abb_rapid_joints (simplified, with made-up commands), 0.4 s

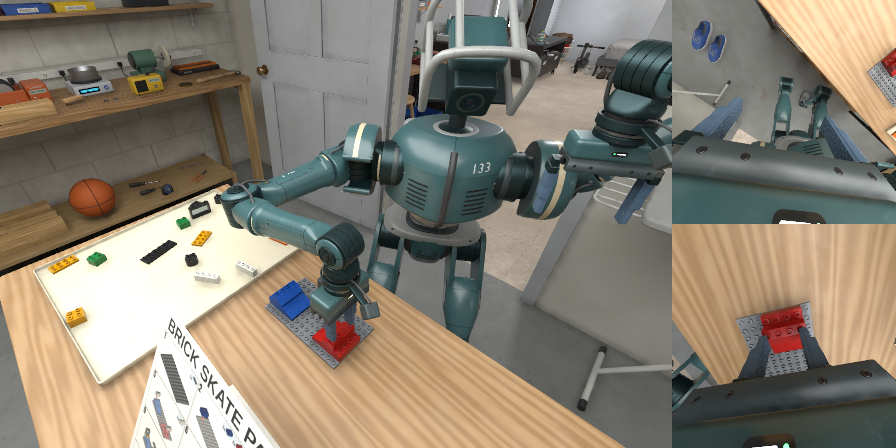R joints 82 44 -75 109 -92 101 3, 431 -171 67, 0 0 -100, 88 -47 0, 43. L joints -18 135 62 111 -37 100 -122, 296 192 321, 0 0 -100, 0 -100 0, 110. Torso joints 267. Base. Camera 825 -71 626, -77 -21 -60, -26 97 0
T_ROB_R: MoveAbsJ [82.4,43.7,-74.5,109.3,-92.0,101.1,2.9], v10, fine, tool0;
T_ROB_R: g_MoveTo 42.7;
T_ROB_L: MoveAbsJ [-18.5,135.3,62.4,110.8,-36.8,100.2,-121.5], v10, fine, tool0;
T_ROB_L: g_MoveTo 110.0;
Set_torso [267.4];
Set_base [0.0,0.0,0.0];

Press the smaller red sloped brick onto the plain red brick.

T_ROB_R: MoveAbsJ [81.9,43.8,-74.8,109.3,-92.6,100.6,2.8], v20, fine, tool0;
T_ROB_R: g_MoveTo 37.7;
Set_base [-0.1,-0.2,0.0];
